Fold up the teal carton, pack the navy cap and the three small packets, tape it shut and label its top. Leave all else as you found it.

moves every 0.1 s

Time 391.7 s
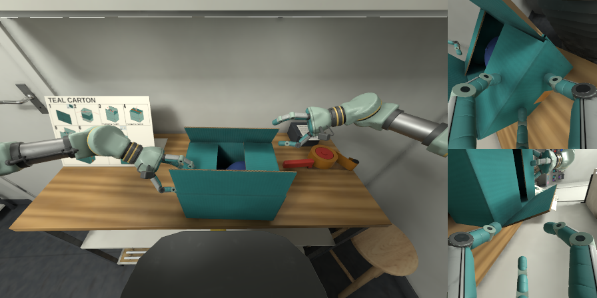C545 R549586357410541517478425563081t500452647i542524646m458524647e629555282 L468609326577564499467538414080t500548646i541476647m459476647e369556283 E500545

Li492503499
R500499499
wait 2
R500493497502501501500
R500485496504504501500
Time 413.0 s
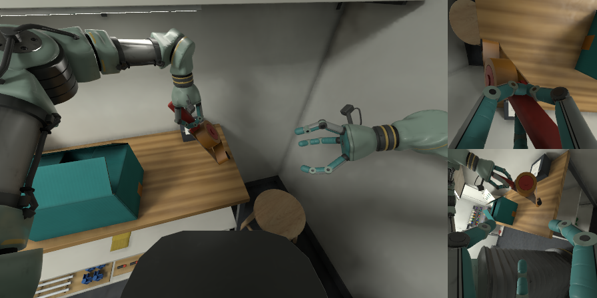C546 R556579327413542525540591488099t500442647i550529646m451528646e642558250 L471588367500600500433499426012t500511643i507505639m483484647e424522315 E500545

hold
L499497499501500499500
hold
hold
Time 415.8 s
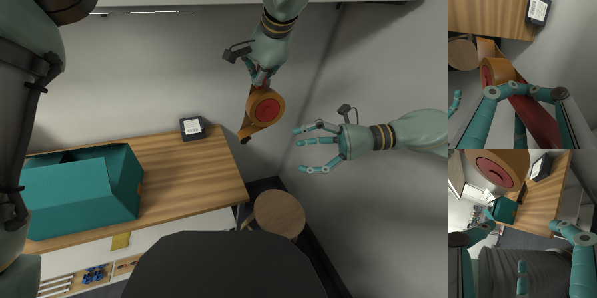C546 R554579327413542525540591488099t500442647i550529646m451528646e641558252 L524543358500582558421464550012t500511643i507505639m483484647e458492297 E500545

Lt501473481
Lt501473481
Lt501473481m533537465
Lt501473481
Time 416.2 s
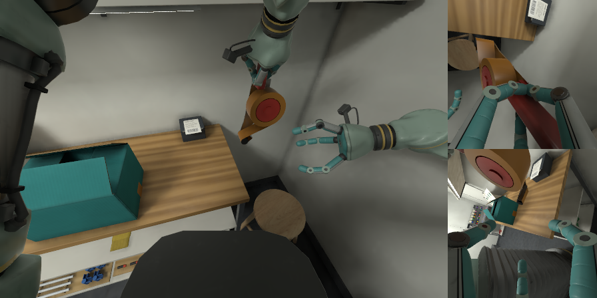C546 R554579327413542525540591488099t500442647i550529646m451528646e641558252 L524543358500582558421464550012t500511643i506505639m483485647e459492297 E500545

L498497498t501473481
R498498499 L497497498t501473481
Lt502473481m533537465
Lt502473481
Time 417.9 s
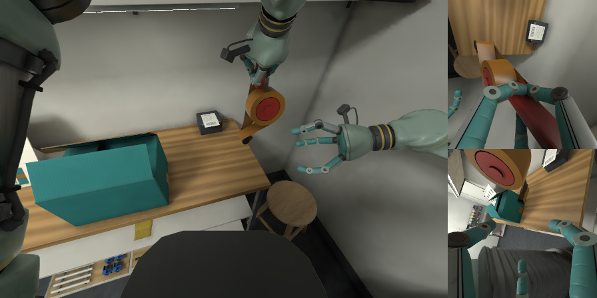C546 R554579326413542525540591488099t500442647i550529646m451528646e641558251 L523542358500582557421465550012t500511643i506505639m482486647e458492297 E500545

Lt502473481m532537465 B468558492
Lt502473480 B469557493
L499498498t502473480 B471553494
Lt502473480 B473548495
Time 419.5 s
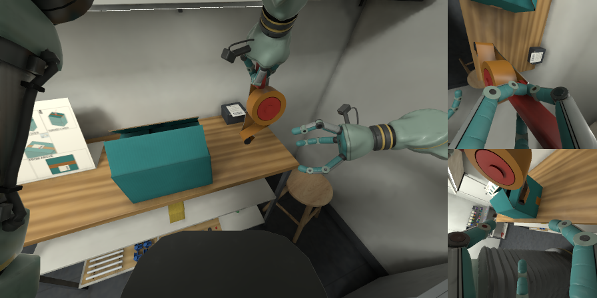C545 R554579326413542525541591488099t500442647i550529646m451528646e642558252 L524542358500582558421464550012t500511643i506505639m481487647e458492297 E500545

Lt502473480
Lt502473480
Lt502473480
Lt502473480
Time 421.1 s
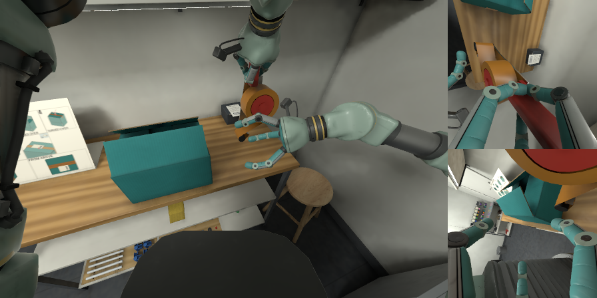C546 R514576329411542517540591489108t500438647i554531647m447531646e626559284 L519543362500582557421464550012t500511643i506505639m481487647e454493298 E500545

R415490507502502500500t500498500i502501500m498501500 L485498509t502473480
R415490508503504499500t500498500i502501500m498501500 L485498509t502473480
R415490509504506499500t500498500i502501500m498501500 L485497508t502473480
R416489510504507499500t500498500i502501500m498501500 L485497508t502473480
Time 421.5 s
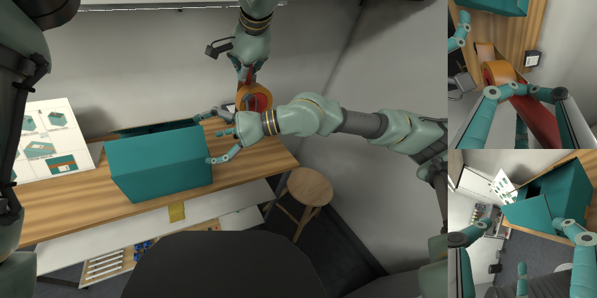C546 R488573332411542520541591490113t500435647i556532647m444532646e607555303 L515543365500582557421465550012t500511643i506505639m481487647e452494299 E500545

R416490512503507499500t500498500i502501500m498501500 L485497508t502473480
R416489514503506499500t500498500i502501500m498501500e417495537 L485498509t502473480
R417490516502504498500t500498500i502501500m498501500e416491530 L485498509t502473480
R418490518500502498500t500498500i502501500m498501500e416487522 L485498509500501500500t502473480
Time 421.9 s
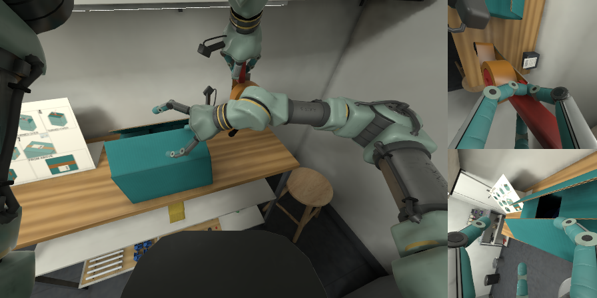C546 R462571338413543526542590490117t500433647i557533647m442533647e582553316 L511543369500582557421465550012t500511643i506505639m481487647e449494300 E500545

R418491520499500497500t500498500i503502500m498501500e416486516 L485497509t502473480e492506505
R419492521498499497500t500498500m498501500e417485509 L486498508t502473480
R421489522498499497500m498501500e417484503 L489496507t502473480
R425491521498498497500t500498500i501501500m498501500e420488497 L491498504t502473480
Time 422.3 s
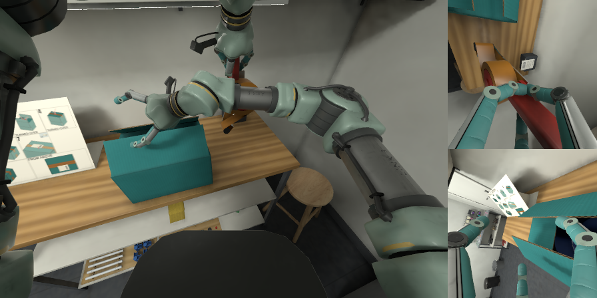C546 R437568345415546525545589489122t500431647i560535647m440534647e556547320 L507542372500582557422464551013t500511643i506505639m481487647e447495301 E500545

R439492517e430494495 L494498503t502473480
R455494512499499499500 L496498501t502473480
R474495507 L498497500t502473480
R488497503499500500500 Lt502473480
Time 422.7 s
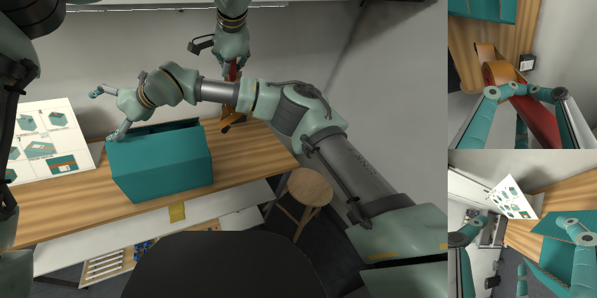C546 R421567350416549522547587488125t500429647i561535647m439535647e539546319 L505543373500582557422464551013t500511643i506505639m481487647e446496302 E500545

Lt502473480
Lt502473480
Lt502473480
Lt502473480
Lt502473480
Lt502473480
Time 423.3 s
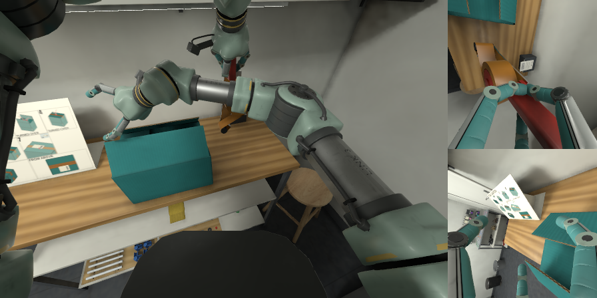C546 R419567350415549522547587487125t500429647i561535647m439535647e537546319 L505543373500582557422464551013t500511643i506505639m481487647e445496302 E500545

R502498498 L502498498t502473480
R503498498 L503497498t502473480
Lt502473480
Lt502473480
Lt502473480
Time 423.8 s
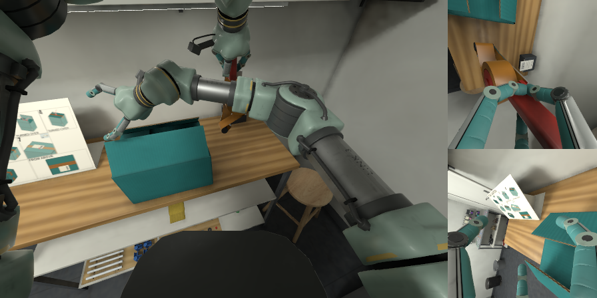C546 R420567350415549522547587487125t500429647i561535647m439535647e537546319 L505543373500582557422464551013t500511643i506505639m481487647e446496302 E500545

Lt502473480
Lt502473480
Lt502473480
R501500498t500501500 Lt502473480
R501503497 Lt502473480
R501509495t500503500i498499500m502499500 Lt502473480
R502517492500501500500t500507500i493496501m508496501 Lt502473480
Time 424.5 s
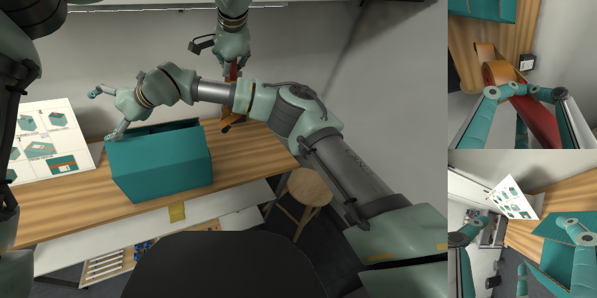C546 R420568350415549522547587487124t500430647i560535647m439535647e537546319 L505543373500582557422464551013t500511643i506505639m481487647e446496302 E500545

R502523491500502500500t500502500i500499500m501500500 Lt502473480
R502525492500503500500t500503501i496497501m504497501 Lt502473480
R501523493500504500500t500499499i500500499m501499499 Lt502473480
R501520495500506499500t500502499i498499499m503499499 L500498498t502473480
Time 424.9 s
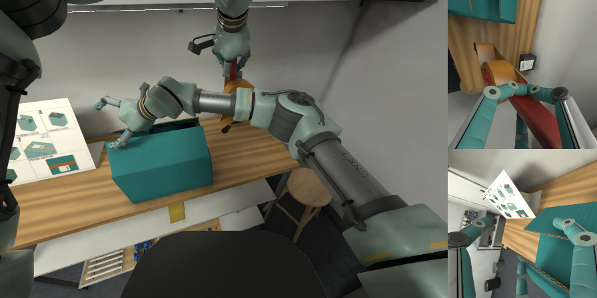C546 R420575348416549524547587486114t500435647i556532647m444531647e538550319 L505543373500582557422464551013t500511643i506505639m481487647e446496302 E500545

R500518496500507499500t500503499i498499499m504499499 Lt502473480
R500517497500508499500t500504500i496499500 L500498498t502473480
R499516497500508499500t500504500i495499500m505499500 Lt502473480
R499517497500509499500t500503500i495499500 Lt502473480
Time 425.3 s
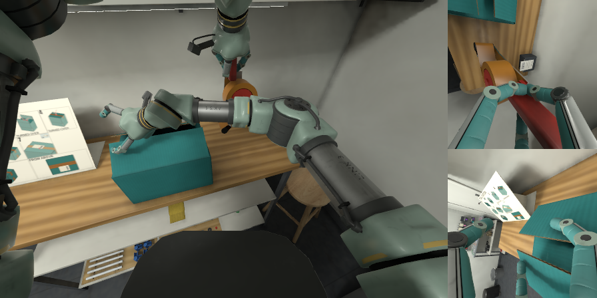C546 R420581348419549531546587482104t500438646i553529647m448528646e537553319 L505543373500582557422464551013t500511643i506505639m481487647e446496302 E500545

R499517497500510499500t500503501i495499500m505499501 Lt502473480
R499518497500512500500t500503500i496499500 Lt502473480
R499518497500513500500t500504500i495499500m504500500 Lt502473480
R499519497500512500500t500504500 Lt502473480
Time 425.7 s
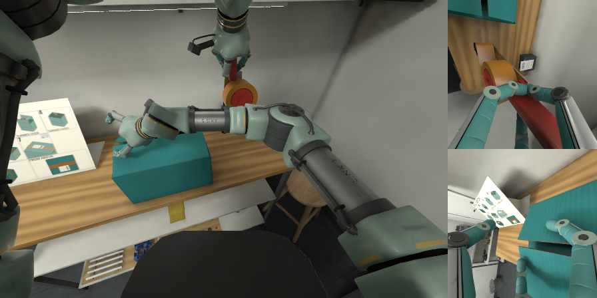C546 R420586348423550540544587477094t500443646i548524646m453525646e535557319 L505543373500582557422464551013t500511643i506505639m481487647e445496302 E500545

R499518498500511500500t500504500i495501500m504500500e489513497 Lt502473480
R499518498500509500500t500504500e491512497 Lt502473480
R499517498500507500500t500503500 Lt502473480
R499514498t500504500 Lt502473480
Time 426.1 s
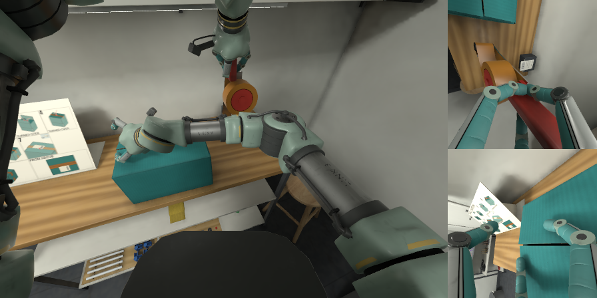C546 R420591348427549547542587473086t500447647i546521646m456522646e533561318 L505544373500582557422464551013t500511643i506505639m481487647e446496302 E500545

R500511499500503499500i493501500m506501500 Lt502473480
Rt500507500i488499500m510498500 Lt502473480
Rt500501500i499504501m500504501 Lt502473480
Ri502506501m497507501 Lt502473480
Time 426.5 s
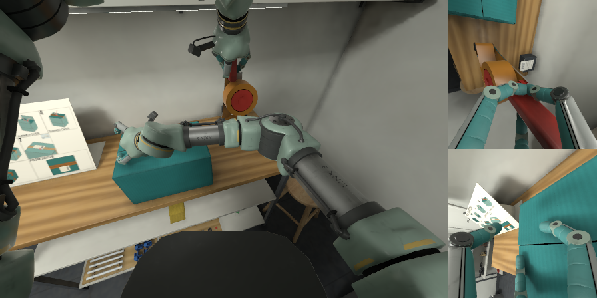C546 R420593348428550549541587472073t500453647i540517646m461518646e532562318 L505544374500582557422464551013t500511643i506505639m481487647e446496302 E500545

R500503499i504509501m495509501 Lt502473480
Ri505510501m494510501 Lt502473480
Ri506511500m494511501 Lt502473480
Ri506512500m493512501 Lt502473480
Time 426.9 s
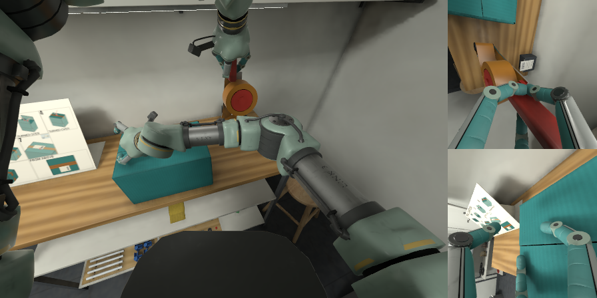C546 R420593348428550549541587472076t500451647i540520646m461520646e532562318 L505544374500582557422464551013t500511643i506505639m481487647e446496302 E500545

Ri506512500m493512500 Lt502473480
Ri506512500m492512500 L499499497t502473480
Ri506512500m491513500 L497503495502500499500t502473480
Ri507512500m491513500 L493510492505501499500t502473480
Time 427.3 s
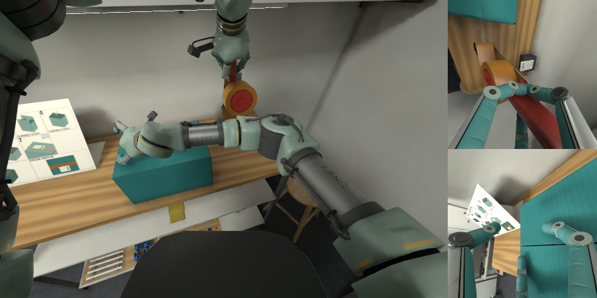C546 R420593348428549549541587473079t500451647i541523646m460522646e532562318 L505545373500581558422464551013t500511643i506505639m481487647e445496302 E500545

Ri507512500m491513500 L487521487508502500500t502473480
Ri507512500m491513500 L483531484509503500500t502473480
Ri507512500m490514500 L481537484508503499500t502473480
Ri508513500 L481537486505503499500t502473480
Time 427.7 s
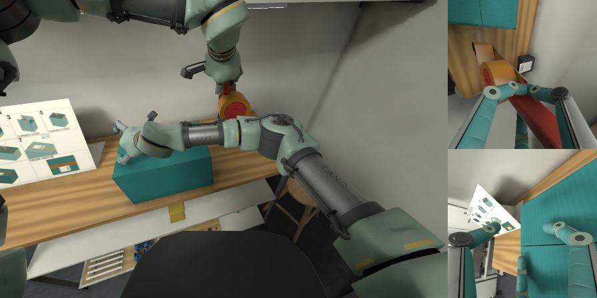C546 R420593348428549549541587473080t500451647i542523646m459523647e532562318 L500554370502576565423459549013t500511643i506505639m481487647e437497303 E500545

L481531491499502501500t502473480
Rm489514499 L482521495494502504500t502473480
Rm489514499 L483511499490503509500t502473480
Rm489515499 L486504501488505513500t502473480
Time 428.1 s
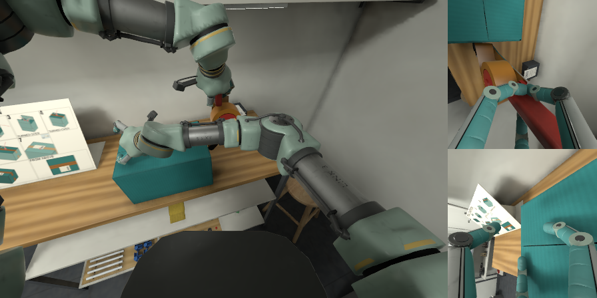C546 R420593348428549549541587473081t500451647i542524647m458524647e533562318 L495561368500578562426459553013t500511643i506505639m481487647e432500304 E500545

Ri509513499 L491500501487508518500t502473480
Rm489515499 L497498501487511522500t502473480m534535465
L500497501487512524500t502473481
L501497501488511523500m546521462
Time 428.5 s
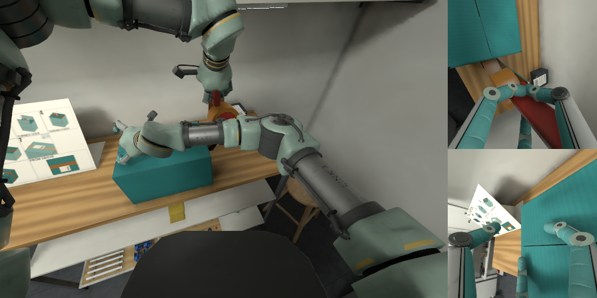C546 R420592348428549549541587473082t500451647i543525646m457524646e532562318 L492562369486585550444451567013t500511643i504503639m473495648e439499304 E500545

L501497500491509518500
L501497499494507513500
Ri508512500
hold
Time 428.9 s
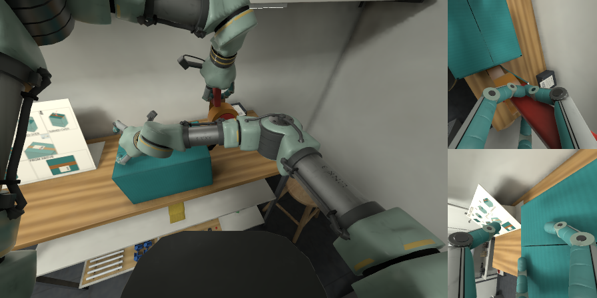C546 R420592348428549549540587473083t500451647i543525646m456525646e532562318 L492562369479586546456449574012t500509643i504501639m472494648e446498303 E500545

hold
hold
hold
hold
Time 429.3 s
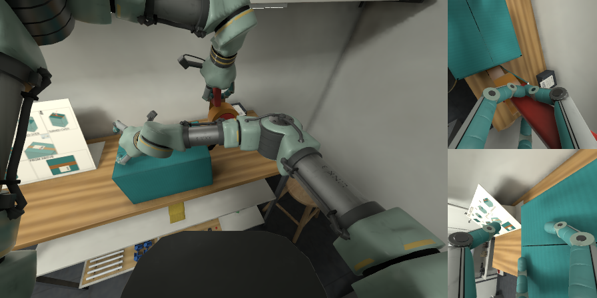C546 R420592348428549549541587473083t500451647i543525646m456525646e532562318 L492562369479586546456449574012t500509643i504501639m472494648e447498303 E500545

hold
L498499500498501505500
L498499501498502507500
Rm491515499 L498499501498502508500
L497499500498501506500
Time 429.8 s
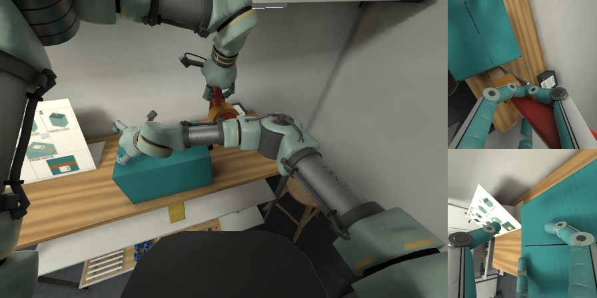C546 R420592348428549549541587473083t500451647i543525646m456525646e532562318 L492562370477586546459449576012t500509643i504501639m471495648e449498303 E500545

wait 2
Rm492515499
hold
Ri507511500
L496497497500500502500
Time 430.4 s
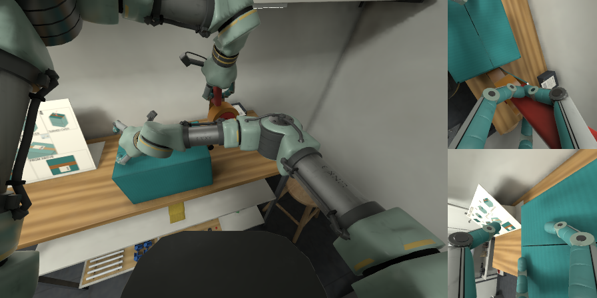C546 R420592348428549549540587473084t500451647i543525646m456525646e532562318 L492562370476586545460449576012t500509643i503500639m470496648e449498303 E500545

L493496497500500501500
L489492496501500498500
Rm493514500 L485489495501499496500
L482487494501499494500
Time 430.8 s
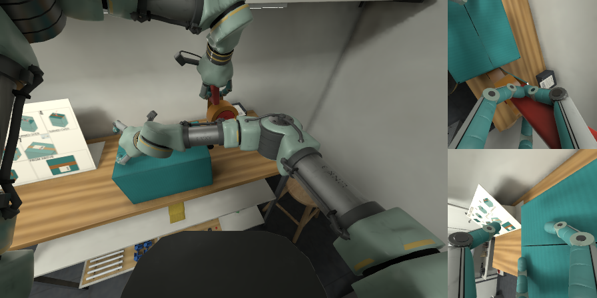C546 R420592348428549549540587473083t500451647i543525647m456525647e532562318 L490560369480586547458450575012t500508643i503500639m470495648e445497303 E500545

L480485494502500494500
L479485494502500493500
Ri506511500 L479486493502500492500
L478489493502499492500
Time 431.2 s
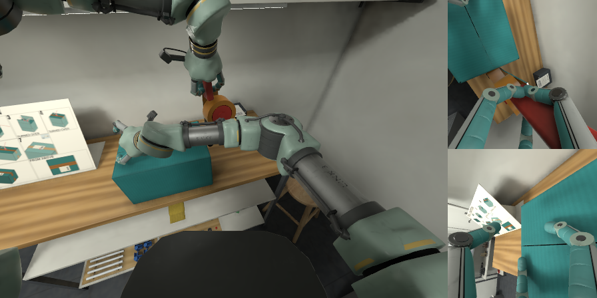C546 R420592348428549549540587473083t500451647i543525647m457525647e532562318 L485556368490587549453452574012t500508643i503500639m470495648e434496301 E500545

L478492493503499491500
L478494493503499490500
Rm493515499 L478495492503498490500t500477482
L479495492503498490500
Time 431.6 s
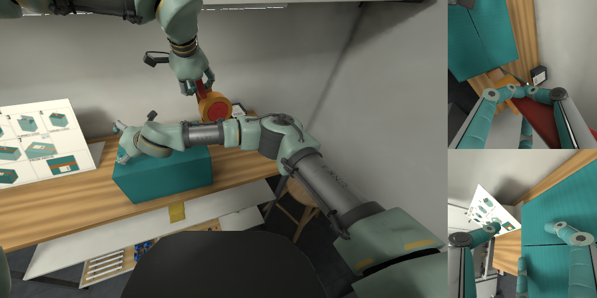C546 R420592348428549549541587473083t500451647i543525647m457525647e532562318 L479555367500585552446456572012t500508643i503500639m470495648e421497299 E500545

Rm494515499 L479496492503499490500
L479496493503499489500
L480497493503499489500
L481498493503498489500
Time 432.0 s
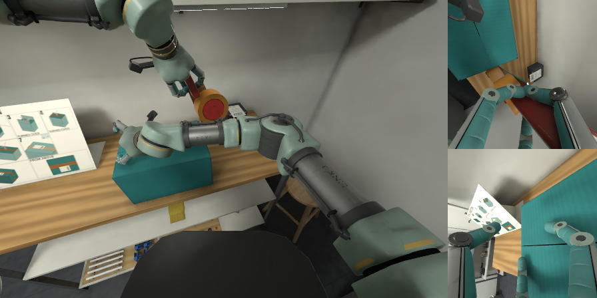C546 R420592348428549549541587473084t500451647i544525647m457525647e532562318 L473554365510583555440461570011t500508643i503500639m471495648e409500296 E500545

Ri505510500m494514499 L482499493502498489500e469513490
L483499494502498489500e470513490
L483499494502498489500
L484499494502499490500
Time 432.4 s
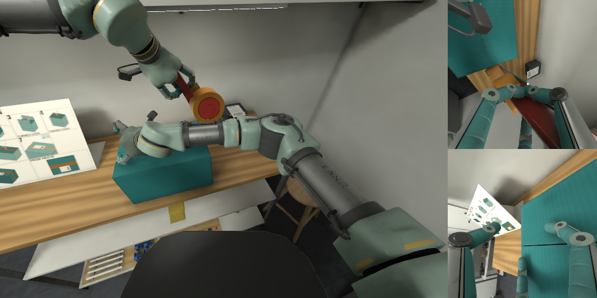C546 R420592348428549549541587473084t500451647i544525647m457525647e532562318 L469554364518580557435467568011t500509643i503500639m471494648e399505293 E500545

L485499494502499492500
L486499494502499493500
Ri504510500 L487499494502499494500
L486498494501499496500
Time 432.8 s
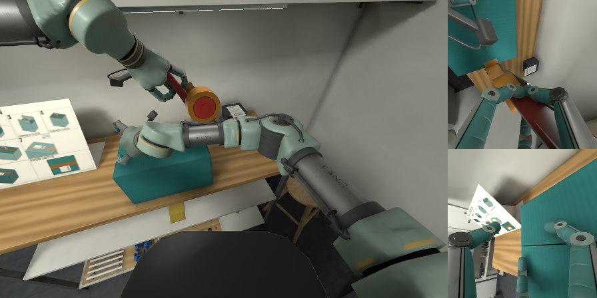C545 R420592348428549550541587473083t500451647i544525647m457525647e533562319 L464554363526576559431472566011t500509643i504500639m472493648e391509290 E500545

L485498494
L481498493
L478498492
L475499491
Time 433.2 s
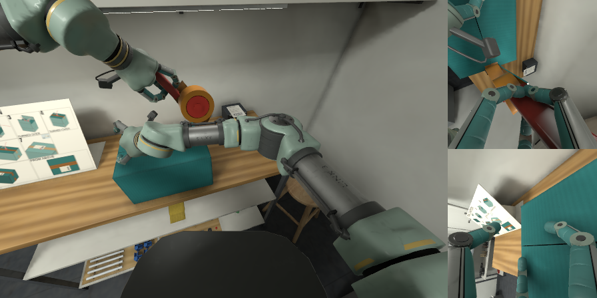C545 R420592348428549550541587473084t500451647i544525647m457525646e533562319 L458553361527575560430473566011t500509643i503500639m472494648e385512286 E500545

Ri503510500 L476500491
L480500493
Ri503509500 L486500496
L492500497
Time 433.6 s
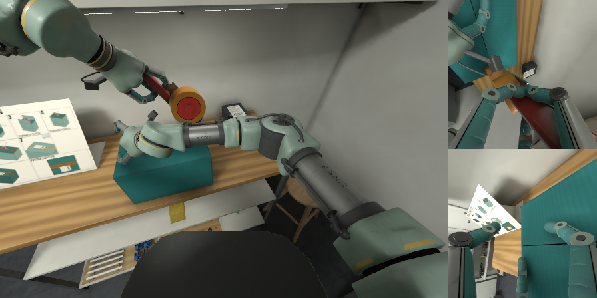C545 R421593349428549550541587473083t500451647i544525647m457525646e533562319 L452554359527576560430473566011t500509643i503500639m472494648e381514282 E500545

hold
Rm494514500 L499500499
Ri502509500
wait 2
R502498496
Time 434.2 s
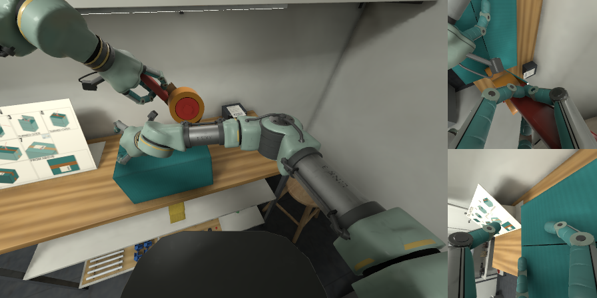C545 R420592349428549549541587473083t500451647i544525647m457525647e533562319 L451554359527576560430473566011t500509643i503500639m472494648e380514281 E500545

R505491490499499499500
R517486474498494498500m495514499
R531485457498488496500
R543486444498483495500i500501500m498508499 L501499498
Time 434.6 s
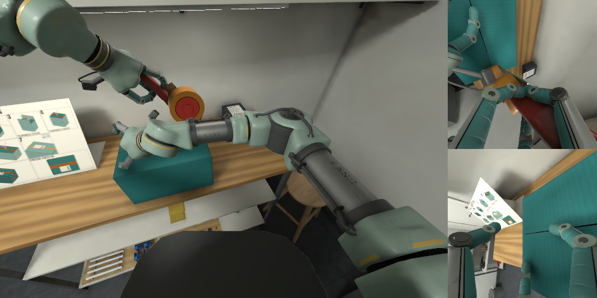C546 R426589340426552544545586474094t500451647i545533647m453537646e538559319 L451554359527576560430473566011t500509643i503500639m472494648e380514281 E500545

R549487438498481495500i498494500m500497500e550479507 L499499497e502501502
R552489437498479495500i498492500m503489501 L495499497e498500497
R554490440498478495500m504488501 L490500496e495502494
R558492454498477495500 L483500495e491504491
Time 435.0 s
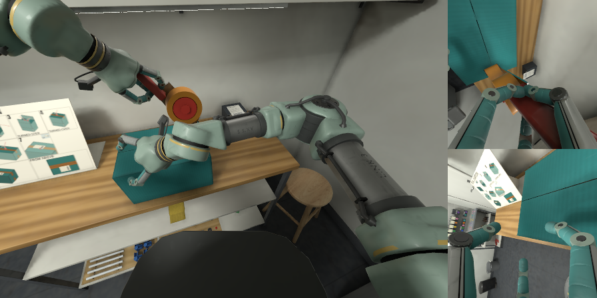C546 R441586321421556526553583483086t500451647i544526647m455527647e553553321 L449553358527576560430473566011t500509643i503500639m472494648e379514280 E500545

R562493471498477496500m502496500 L478500493500500501500e488507488
R562496493499478498500i499499500 L473500491e485509484
R559497510499480500500 L470500490
R551497527500483501500 L466500489
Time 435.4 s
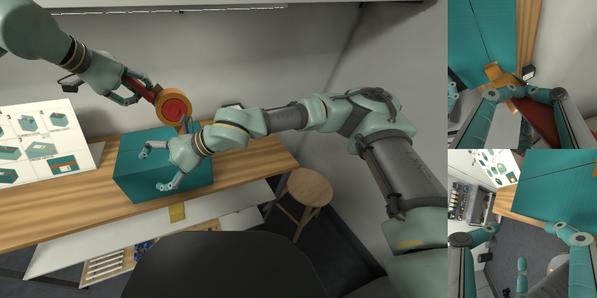C546 R459586318420559507559581495083t500451647i543525647m457525647e574547319 L440553356527575560430473566011t500509643i503500639m472494648e374517274 E500545

R539498542500486502500 L461500487500500500500
R525500556500489502500 L457501486
R510503567500492502500 L454502485500500500500
R499505572500495502500 L452502485500500500500
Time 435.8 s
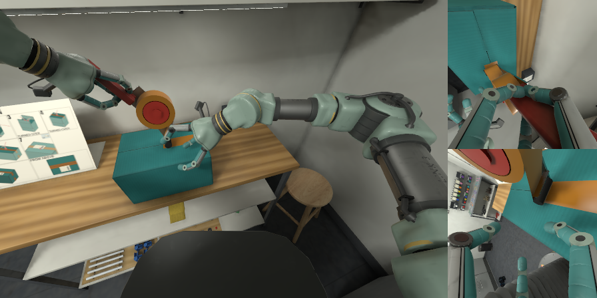C545 R467586335419558498558581502083t500451647i543525647m457525647e583549316 L427554352528575560429474566011t500509643i503500639m472494648e366524266 E500545

R493506573500496502500 L452503485500500499500
R492508565500497502500 L452503485501500498500
R493510553 L453503485501500498500
R496512537 L452504484501500497500
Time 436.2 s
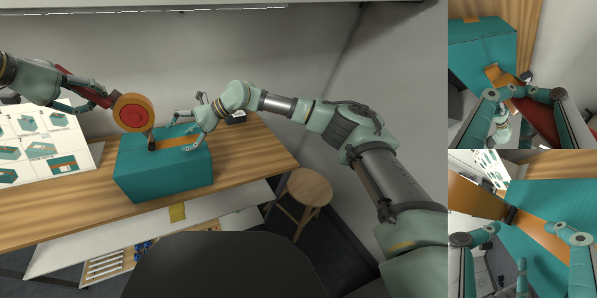C546 R465589355418557495557582503083t500451647i543525647m457525647e573557319 L412555348531573561429476566011t500509643i503500639m472494647e360533256 E500545

R498513521 L453504484501500497500
R500513510 L452504484501501497500
R500511503 L453504485501501497500
R501507501 L454504486501500497500
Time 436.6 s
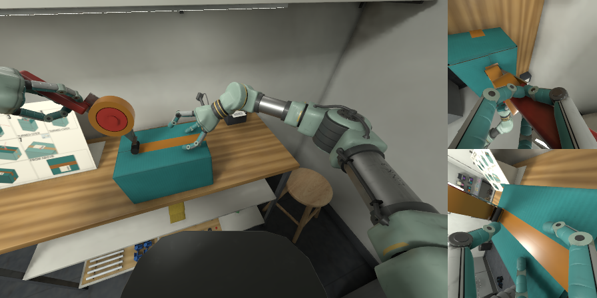C545 R465593360417556495556583503081t500451647i542522646m456522647e569560320 L397556344536570562428479566011t500509643i503500639m472494648e356542247 E500545

Ri501502500 L459504488501500498500
R500505499500500500500m502503500 L466504490501499498500
Ri502505500m502504500 L473503492501499496500
Rm502505500 L479504492501497490500
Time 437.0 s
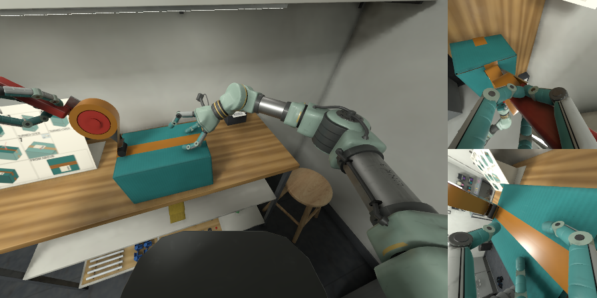C545 R465593360417556495556583503080t500451647i542521646m456521646e569561320 L387558342538568563427481565011t500509643i503500639m472494648e355548242 E500545

Ri503507501m502506500 L483506492501494481500
L485508492501492473500
Ri503508501m503507500 L486510492501490467500e500527479
Ri503509501m503508501 L486510492502490465500e501532478
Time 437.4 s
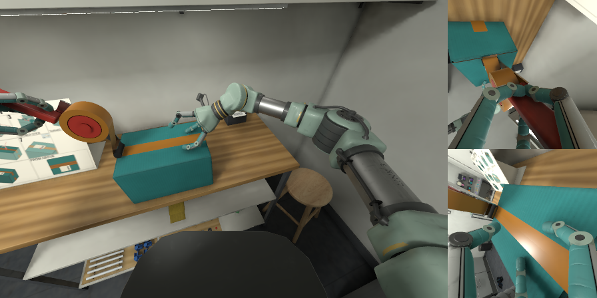C545 R465593360417556495556583503081t500451647i542522646m456522646e569561320 L381560339551554567419504559012t500510643i505502639m477488647e354555236 E500545

Ri504509501 L488509492502489464500
Ri504510501m503509501 L488507492501490466500
Rm503509500 L486506492500492471500m542528464
Ri504510501 L484505491500493477500m539531464
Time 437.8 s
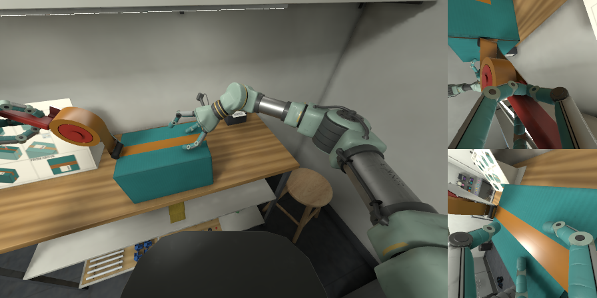C545 R465593360417556495556583503081t500451647i542523646m456523647e570561320 L378563337559535572420530551012t500510643i506504639m484483646e355565229 E500545

Rm504509500 L482506492500494483500m536532464
Ri504510501m504509500 L484510492499495486500m534534465
Ri505511500m504509500 L486513494500496489500i472506478m532535465
Rm504510500 L490515495500497491500i472505478
